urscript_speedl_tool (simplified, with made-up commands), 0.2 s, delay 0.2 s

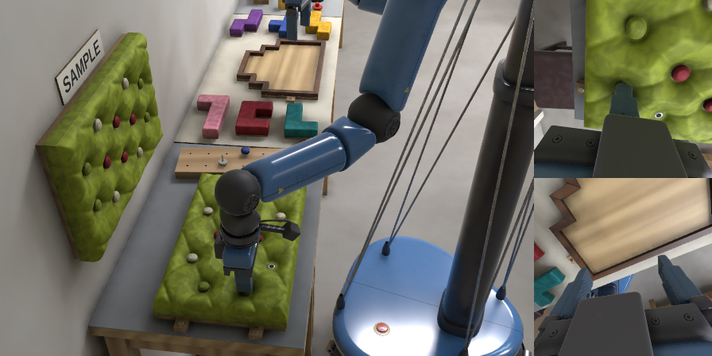R 70 728 1596, 0 100 0, 40 0 92, 94. L -68 828 715, -1 100 0, 14 1 99, 0. Base. Camera 886, -2 63 78, 100 3 0

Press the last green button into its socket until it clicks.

right: speedl(in_tool([0.000, -0.023, 0.003, 0.01, 0.01, -0.04]), a=5)
right: rq_move(109)
left: speedl(in_tool([0.001, -0.001, -0.054, 0.00, 0.00, 0.00]), a=5)
left: rq_move(254)
set_base([0.000, 0.000, 0.00])
